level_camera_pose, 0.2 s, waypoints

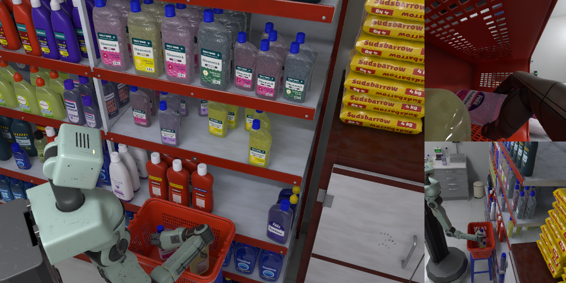R -205 1527 1155, -25 67 70, -94 0 -33, 83, tips 19 9 149, 28 111 153, 6 112 150, -16 111 145. Base. Camera 2247, 0 64 77, 100 0 0
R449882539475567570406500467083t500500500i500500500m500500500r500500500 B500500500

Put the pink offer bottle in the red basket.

R449881539476567570406501467068t498529497i499492501m500485499
